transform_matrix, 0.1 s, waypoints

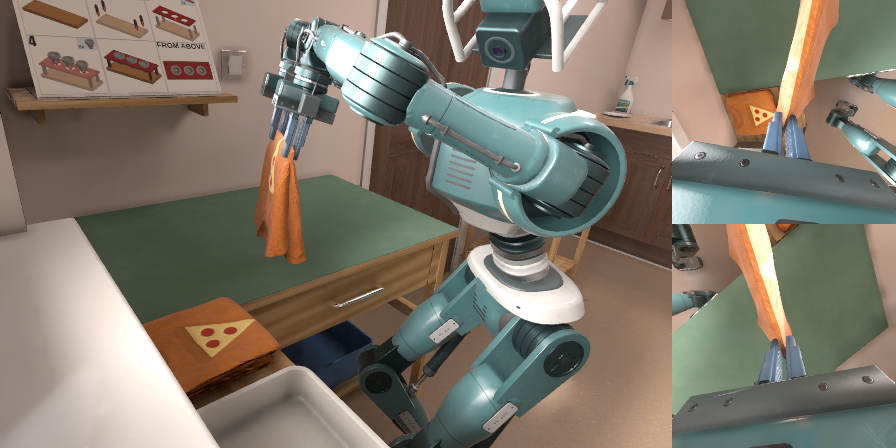R 454 -193 309, 26 4 -97, 96 13 26, 7. L 431 -40 310, 27 5 -96, -96 -12 -27, 7. Base. Camera 475 778 516, -16 -91 -39, -99 14 7
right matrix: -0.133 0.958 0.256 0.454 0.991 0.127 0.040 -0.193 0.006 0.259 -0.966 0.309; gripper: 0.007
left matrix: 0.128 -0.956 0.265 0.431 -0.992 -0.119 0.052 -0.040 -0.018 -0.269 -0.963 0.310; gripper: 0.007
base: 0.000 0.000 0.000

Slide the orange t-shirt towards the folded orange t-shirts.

right matrix: -0.136 0.959 0.250 0.453 0.991 0.130 0.040 -0.190 0.006 0.254 -0.967 0.310; gripper: 0.005
left matrix: 0.130 -0.955 0.266 0.430 -0.991 -0.121 0.050 -0.038 -0.016 -0.270 -0.963 0.310; gripper: 0.006
base: -0.004 0.019 0.000
